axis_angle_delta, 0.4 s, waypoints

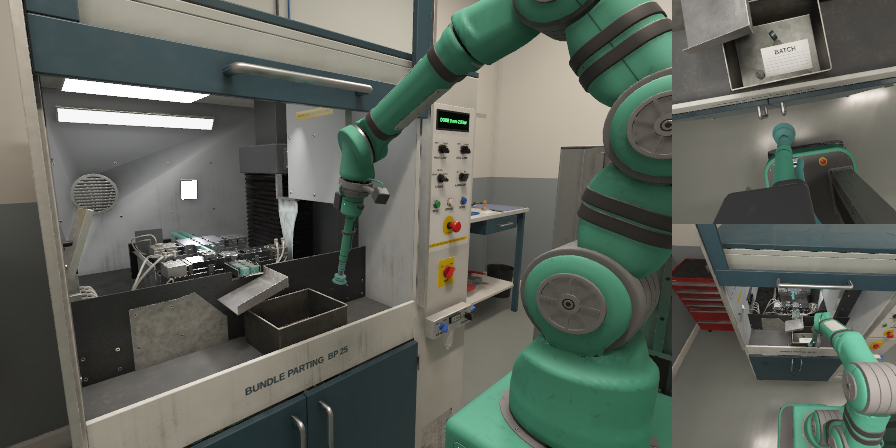R 67 -467 218, 0 -23 -97, -100 0 0, 40. Camera 564 135 478, -62 -77 -16, -78 63 -1

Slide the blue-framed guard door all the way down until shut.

position: 1.6 1.7 14.2; rotation: -1.00 0.09 0.03 0.6
